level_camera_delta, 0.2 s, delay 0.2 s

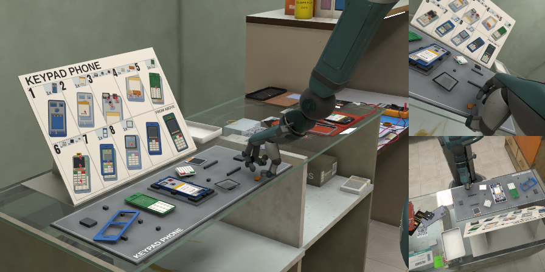R 122 517 1189, -16 99 -6, -61 -5 79, 10, tips 17 29 106, 17 65 108, 7 43 74. Camera 534, 0 33 94, 100 1 0

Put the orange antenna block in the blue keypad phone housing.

R499514499500500500499t500500500i500500500m500500500
